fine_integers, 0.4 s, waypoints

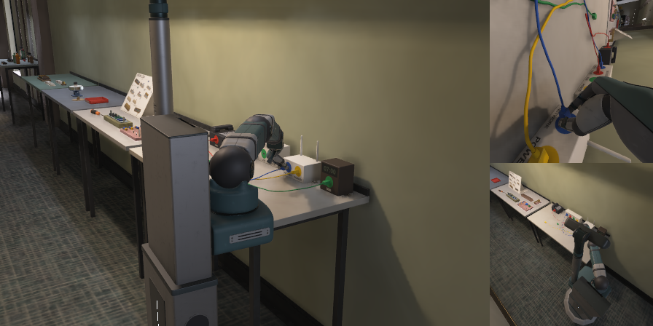R 604 642 52, 68 -1 -73, -12 99 -12, 4, tips 16 34 124, 16 60 125, 7 46 62. Base. Camera -452 -1107 683, 43 86 -29, 90 -45 0
60366,64179,5178,-1968,23863,-867,392,1645,3380,12450,1559,5993,12516,690,4550,6226,0,0,0

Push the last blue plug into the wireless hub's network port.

61556,63713,5083,-1902,23855,-884,0,2008,6938,10658,2272,2590,10718,688,4556,6222,6,0,-4
